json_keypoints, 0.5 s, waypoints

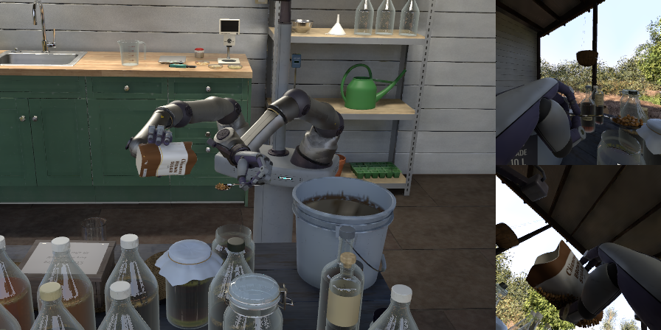R 852 -83 318, 92 38 -11, 4 17 98, 78, tips 18 1 137, 27 97 139, 5 93 138, -16 96 134. L 799 165 242, 77 26 -59, -13 -83 -54, 0, tips 18 -41 112, 24 -58 113, 6 -37 100, -11 -28 77. Camera 2185 616 856, -89 -30 -35, -33 94 3
{"right": {"points": [742.2, -128.4, 330.5, 850.3, -91.0, 269.7, 854.5, -74.3, 366.0], "thumb": [18.5, 0.9, 136.8], "index": [26.7, 97.3, 138.9], "middle": [5.5, 93.1, 138.0], "ring": [-15.8, 96.0, 134.1]}, "left": {"points": [707.4, 133.4, 312.4, 798.1, 156.3, 236.6, 800.6, 173.0, 247.3], "thumb": [17.5, -41.5, 111.9], "index": [23.7, -58.0, 113.2], "middle": [5.5, -36.8, 99.8], "ring": [-10.8, -27.6, 77.4]}}

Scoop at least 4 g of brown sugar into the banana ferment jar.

{"right": {"points": [742.0, -128.4, 330.8, 850.6, -89.6, 278.1, 853.9, -75.7, 358.5], "thumb": [17.9, 18.1, 137.0], "index": [26.6, 93.7, 139.2], "middle": [5.5, 84.7, 136.9], "ring": [-15.8, 94.7, 134.1]}, "left": {"points": [753.1, 171.0, 289.5, 840.8, 196.3, 211.1, 843.6, 212.8, 222.1], "thumb": [17.6, -40.9, 112.2], "index": [23.7, -56.3, 111.6], "middle": [5.5, -37.3, 100.9], "ring": [-10.8, -27.8, 78.1]}}
